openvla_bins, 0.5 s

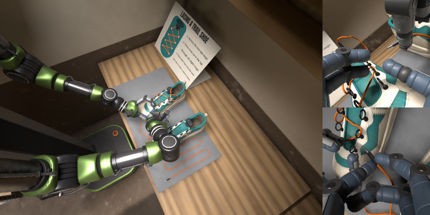R -11 46 734, 9 -26 96, 85 53 7, 0, tips 0 -8 145, 12 7 145, -12 -21 97. L -30 0 754, 100 -8 -6, 9 95 30, 15, tips 0 17 130, 12 -15 131, -12 -15 131. Base. Camera 800, 0 -41 -91

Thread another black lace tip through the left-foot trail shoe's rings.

125 126 136 129 132 108 0 128 128 128 128 128 128 128 128 128 115 111 137 115 75 168 31 128 128 128 128 128 128 128 128 128 128 128 128
